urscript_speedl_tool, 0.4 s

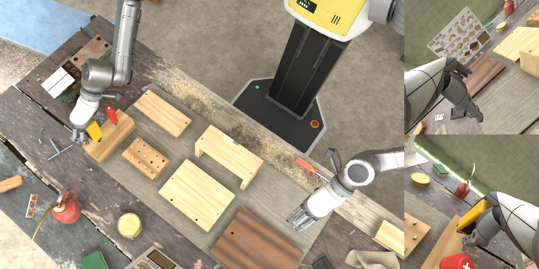R -346 1093 481, 0 100 -3, -60 -2 -80, 63, tips 12 11 134, 26 90 136, 7 91 135, -11 43 68. L 333 1069 223, 0 100 0, 76 0 65, 104, tips 9 10 133, 25 -112 135, 7 -112 135, -11 -112 132. Base. Camera 2055, 2 92 40, 100 -2 0

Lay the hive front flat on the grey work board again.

speedl(in_tool([0.000, 0.002, -0.007, 0.00, 0.00, 0.00]), a=5) # right
rq_move(94) # right
set_thumb([0.000, 0.000, 0.000]) # right
set_index([0.000, 0.000, 0.000]) # right
set_middle([0.000, 0.000, 0.000]) # right
set_ring([0.001, 0.001, 0.002]) # right
speedl(in_tool([0.000, 0.000, 0.000, 0.00, 0.00, 0.00]), a=5) # left
rq_move(0) # left
set_thumb([0.000, 0.000, 0.000]) # left
set_index([0.000, 0.000, 0.000]) # left
set_middle([0.000, 0.000, 0.000]) # left
set_ring([0.000, 0.000, 0.000]) # left
set_base([0.000, 0.000, 0.000])
